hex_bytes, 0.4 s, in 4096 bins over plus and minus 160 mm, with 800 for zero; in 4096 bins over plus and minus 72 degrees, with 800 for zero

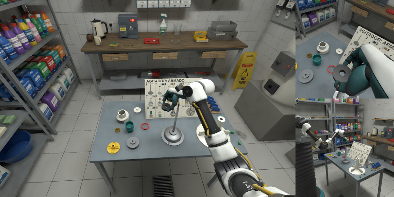R 96 526 526, -40 91 -12, -35 -3 94, 27, tips 17 16 124, 15 71 125, 6 45 64, -10 43 57, -21 42 52. Base. Head -18 42. Camera 845, 0 67 74, 100 0 0

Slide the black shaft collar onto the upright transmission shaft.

4737B956077B814959E0C7FC8248098057E67FE8007F380F800800810800800800800800800800800
